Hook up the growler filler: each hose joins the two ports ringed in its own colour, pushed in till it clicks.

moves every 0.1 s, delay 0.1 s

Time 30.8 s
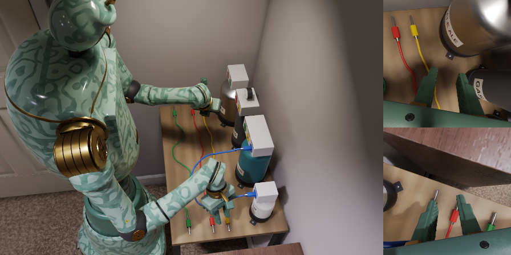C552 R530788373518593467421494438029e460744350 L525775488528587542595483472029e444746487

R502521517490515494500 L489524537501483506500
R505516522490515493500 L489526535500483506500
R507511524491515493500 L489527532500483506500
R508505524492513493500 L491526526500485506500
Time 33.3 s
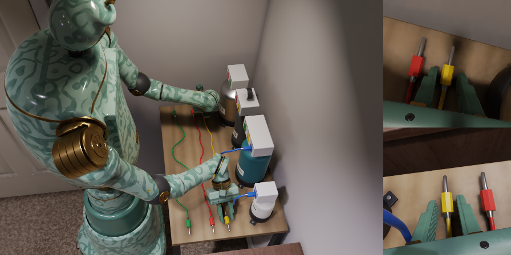C552 R536809382516576437403499475029e476738376 L516809515492588548599500516029e451742494

hold
hold
hold
R500498500 L500498500
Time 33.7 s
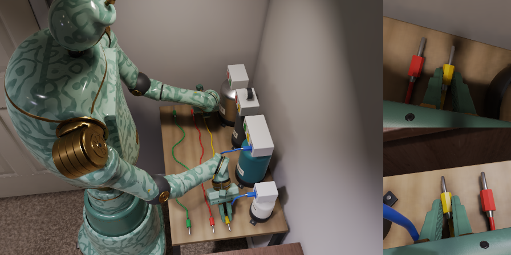C552 R536809382516576437403499475015e476738376 L516809515492588548599500516015e451742494

R500492500 L500492500
R498486498500499500500 L499485499500501500500
R492485493499494499500 L498483493500507500500
R483487486497488499500 L498483486499513500500
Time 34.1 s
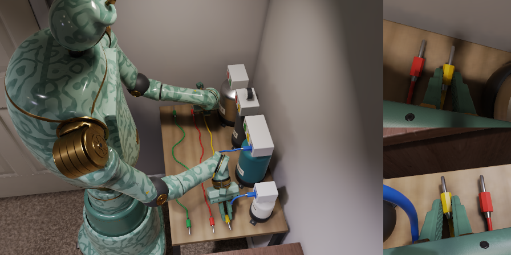C552 R536806382517577438404499473015e474739374 L516805515493588548599500515015e450743493

R471488477496484499500 L498483476500517500500
R463486471495482499500 L497483469500518501500e484505497
R460482470496482498500 L496482464500519501500
R461477474496482498500e461498443 L497481462499519500500
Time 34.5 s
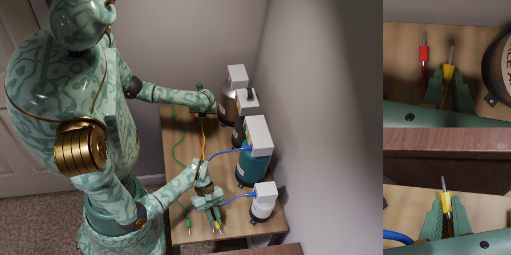C552 R522799371535573441414500449015e454746351 L515797503506588547599501486015e442746492

R468469482497482498500e471491449 L499479463499519500500
R478463491498482498500e480488457 L500477466499519501500
R489457502499482498500e490489468 L503475470498520501500
R497454512500483497500 L504475474498520500500
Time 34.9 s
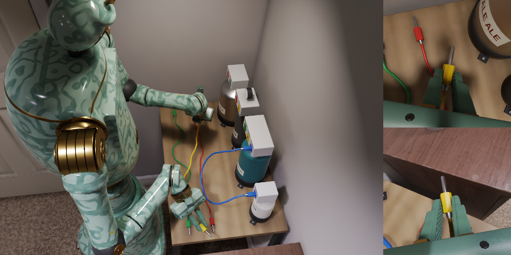C552 R512787366550570449428501430015e445743335 L515789490517589543593501463015e439746489

R505451522502483497500 L506474478498519500500
R511452529503483497500 L508474481498518500500
R515455534503483497500 L509474484499518500500
R517457539504484497500 L509474486499517500500
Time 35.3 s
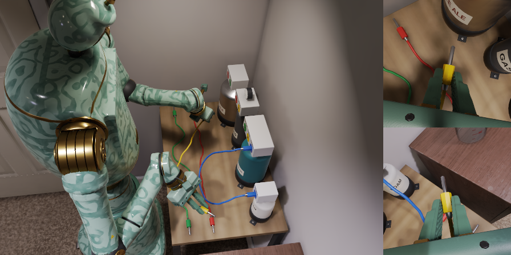C552 R514767375563569466448506415015e447741330 L518778481527590535579499439015e439747489

R517460541504485498500 L509475488498516499500
R517462544505485499500e529502523 L510475488497517499500
R517466546505484499500e531500525 L510476488498517499500
R517469548505484499500e531499528 L511475489498517499500
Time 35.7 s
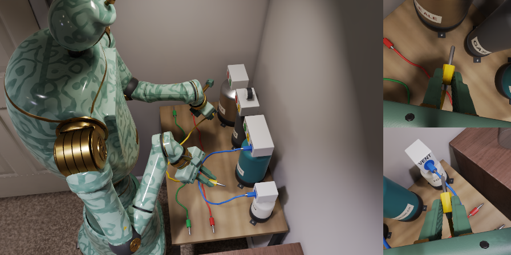C552 R522751393570569485467512406015e456742339 L522768475536590524562497422015e442746490

R518473550504484500500e531497530 L512475489498517498500
R518476552504484501500 L513475489497518498500
R519482552504483502500 L513475489497518498500
R520490549504483503500 L514476489498519497500
